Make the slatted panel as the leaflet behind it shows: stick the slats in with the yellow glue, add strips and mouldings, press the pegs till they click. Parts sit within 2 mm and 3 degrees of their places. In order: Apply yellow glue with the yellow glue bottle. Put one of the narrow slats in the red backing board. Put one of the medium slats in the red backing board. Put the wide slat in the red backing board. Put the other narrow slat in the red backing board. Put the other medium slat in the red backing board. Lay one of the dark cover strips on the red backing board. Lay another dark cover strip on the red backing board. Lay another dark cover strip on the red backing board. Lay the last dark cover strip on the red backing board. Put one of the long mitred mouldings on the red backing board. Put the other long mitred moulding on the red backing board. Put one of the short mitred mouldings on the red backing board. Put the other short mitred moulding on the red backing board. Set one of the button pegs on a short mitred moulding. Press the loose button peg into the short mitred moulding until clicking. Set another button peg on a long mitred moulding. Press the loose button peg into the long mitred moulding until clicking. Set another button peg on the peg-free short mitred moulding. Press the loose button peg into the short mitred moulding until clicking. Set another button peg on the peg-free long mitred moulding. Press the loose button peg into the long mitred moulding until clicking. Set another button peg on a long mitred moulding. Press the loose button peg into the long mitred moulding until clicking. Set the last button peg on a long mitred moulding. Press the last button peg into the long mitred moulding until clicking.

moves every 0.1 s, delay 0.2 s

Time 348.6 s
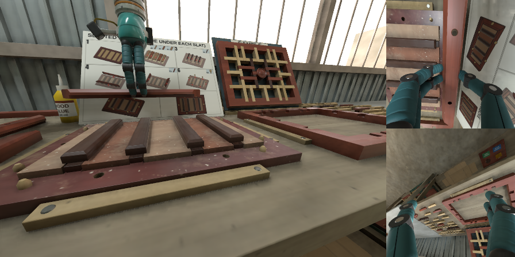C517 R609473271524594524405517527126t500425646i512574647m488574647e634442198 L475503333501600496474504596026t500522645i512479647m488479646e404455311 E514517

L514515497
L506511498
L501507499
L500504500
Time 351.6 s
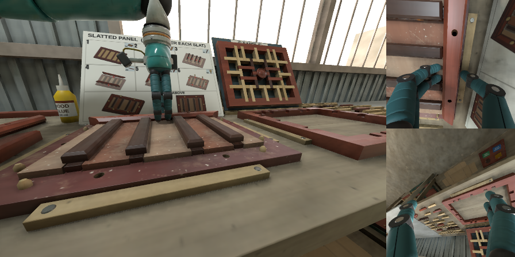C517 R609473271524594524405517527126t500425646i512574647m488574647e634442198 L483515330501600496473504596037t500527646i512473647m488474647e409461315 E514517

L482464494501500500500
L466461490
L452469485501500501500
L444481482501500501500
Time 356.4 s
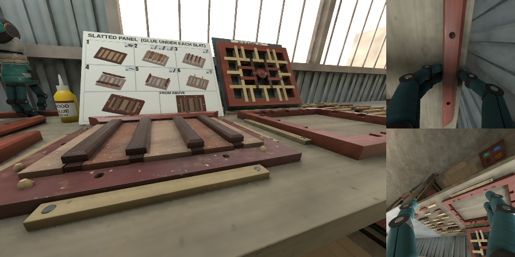C517 R609473271524594524405517527126t500425646i512574647m488574647e634443198 L363520364497599510473490596029t500524646i512477647m488477647e377454285 E514517

Lt500491497i500509498m500507498
Lt500483493i500515495m500513495
Lt500478491i500518494m500517494
Lt500480492
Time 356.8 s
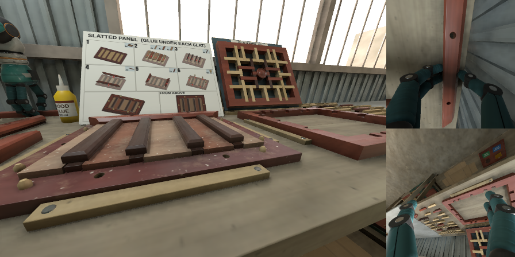C517 R609473271524594524405517527126t500425646i512574647m488574647e634442198 L363520364497599510473490596025t500521645i512480646m488479646e377454285 E514517

hold
hold
L500489498
L499474495
L494460484
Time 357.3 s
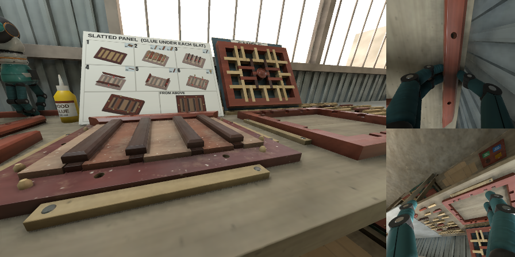C517 R609473271524594524405517527126t500425646i512574647m488574647e634443198 L363519364497599510473490596022t500520644i512481646m488481646e377453284 E514517

L488455471t500493498i500508498m500507499
L482465456500502500500t500495499m500506499
L485483456500503500500t500509507i500495505m500495505e488482457
L492495475t500507507i500496505m500496505
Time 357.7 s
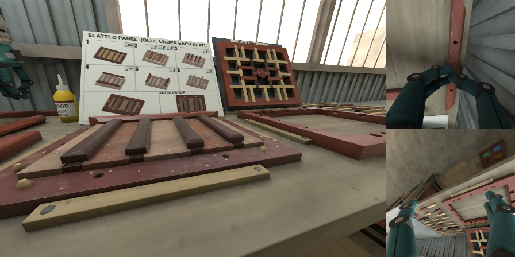C517 R609473271524594524405517527126t500425646i512574647m488574647e634442198 L360503356497599511473489596000t500503638i512495642m488494642e373445272 E514517

Lt500505505i500499503m500498503
Lt500499502i500503501m500503501
Lt500496500i500504500m500505500
Lt500498499i500502499m500502499
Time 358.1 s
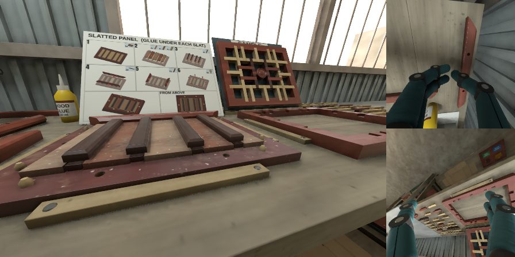C517 R609473271524594524405517527126t500425646i512574647m488574647e634442198 L357500346497599511476489596001t500509645i512492647m488491646e371443266 E514517

Lt500490495i500509496m500508496
Lt500483491i500514493m500513494
Lt500481489i500515492m500514493
Lt500489495i500509496m500508497
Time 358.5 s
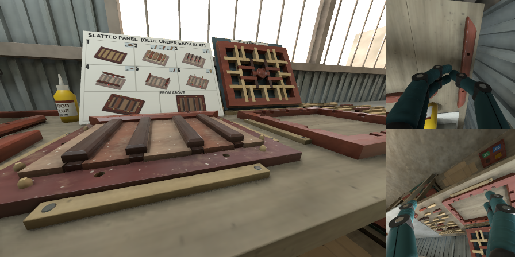C517 R609473271524594524405517527126t500425646i512574647m488574647e634442198 L357500347497599510476489596000t500504644i512497645m488496645e371443266 E514517

Lt500496498i500504499m500503499
L501500502t500500499i500501500m500499500
L505499510t500507501i500494501m500493501
L510499520t500518502i500482502m500482502
L514501530t500524502i500478501m500480501
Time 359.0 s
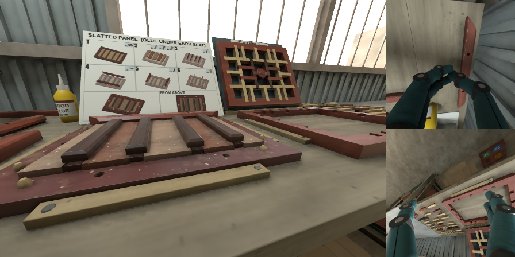C517 R609473271524594524405517527126t500425646i512574647m488574647e634442198 L357500347497599510475489596000t500504644i512497646m488496645e371444268 E514517

L515504534499499500500i500480500m500482500
L513509527t500510500m500489500
L508513517500499500500i500495500m500495500
L503511507m500498500
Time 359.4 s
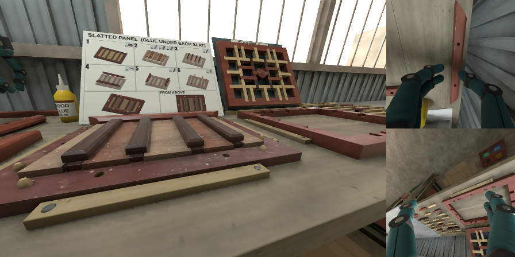C517 R609473271524594524405517527126t500425646i512574647m488574647e634442198 L363501360498600509475490596035t500527646i512475647m488475646e376449281 E514517

L501508502
L500505501
L500503500
hold
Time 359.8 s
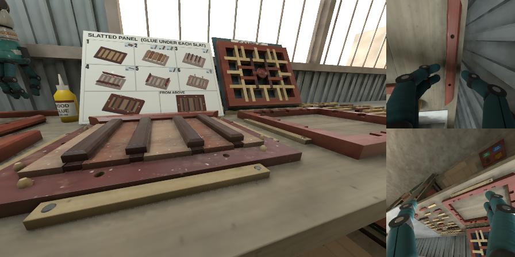C517 R609473271524594524405517527126t500425646i512574647m488574647e634442198 L364505363498600510474490596040t500529646i512472647m488472647e376450283 E514517

hold
L500500500
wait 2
L499511503
L498522505
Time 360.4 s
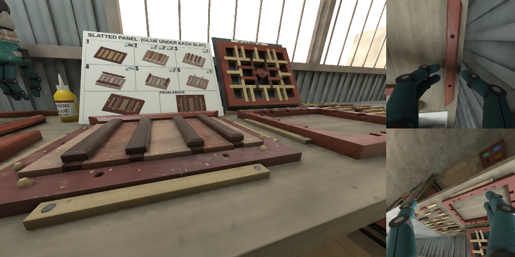C517 R609473271524594524405517527126t500425646i512574647m488574647e634442198 L364505363498600510474490596040t500529646i512472647m488472647e376450282 E514517

L498528505
L498526504
L499520502
L500513501
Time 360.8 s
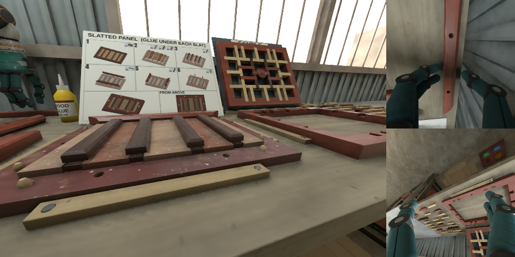C517 R609473271524594524405517527126t500425646i512574647m488574647e634442198 L364515364498600509474490596040t500529646i512472647m488472647e377453285 E514517

L500506500
L500503500
hold
hold
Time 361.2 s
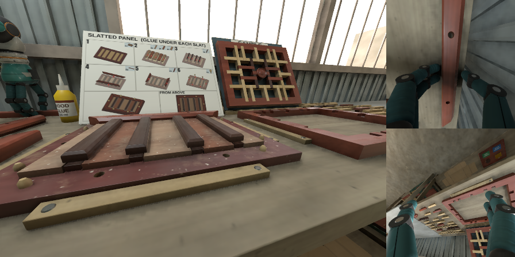C517 R609473271524594524405517527126t500425646i512574647m488574647e634442198 L364520365498600510474490596040t500529646i512472647m488472647e377454285 E514517

L500500500
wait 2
L501500498499500500500
L501500495498500500500
L502500492497500499500
L503500490495500498500
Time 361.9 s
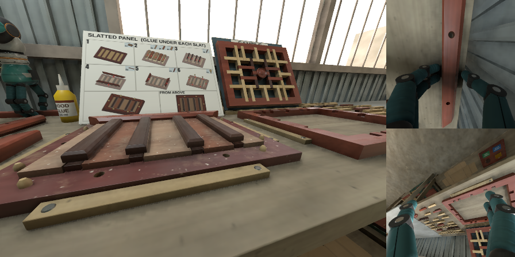C517 R609473271524594524405517527126t500425646i512574647m488574647e634442198 L364520364498600509474491596040t500529646i512472647m488472647e377454285 E514517

L503500489494500498500
L504500489494500499500t500499500
L503500490496500499500
L503500491497500499500
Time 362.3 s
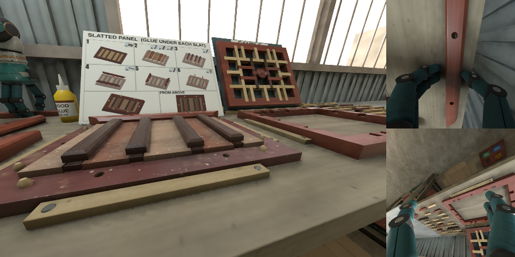C517 R609473271524594524405517527126t500425646i512574647m488574647e634442198 L365520360500600502474498597041t500530646i512472647m488472647e377454285 E514517

L502501493t500498500
L501501496
hold
Lt500499499
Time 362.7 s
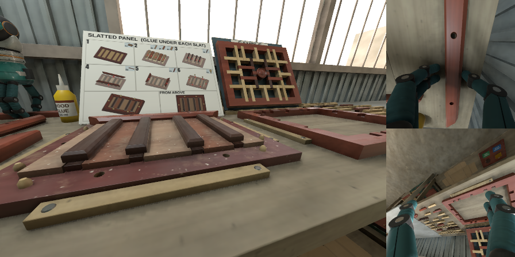C517 R609473271524594524405517527126t500425646i512574647m488574647e634442198 L366520356500600498474502597040t500529646i512472647m488472647e376453283 E514517

hold
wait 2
L500499501500499500500
L500499503500498500500
L500499504500498500500
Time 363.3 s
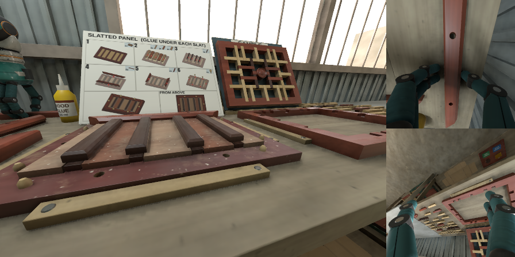C517 R609473271524594524405517527126t500425646i512574647m488574647e634442198 L366520356501600498474502597040t500529645i512472647m488472647e376453283 E514517

L500500503500498500500t500501501
hold
hold
hold
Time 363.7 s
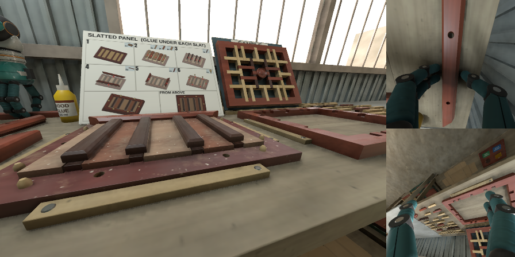C517 R609473271524594524405517527126t500425646i512574647m488574647e634442198 L366520357501600498471502596040t500529645i512472647m488472647e377454284 E514517

Lt500494500i500506500m500505500
hold
Lt500494500i500506500m500505500
Lt500494500i500502500m500505500
Lt500499500m500505500
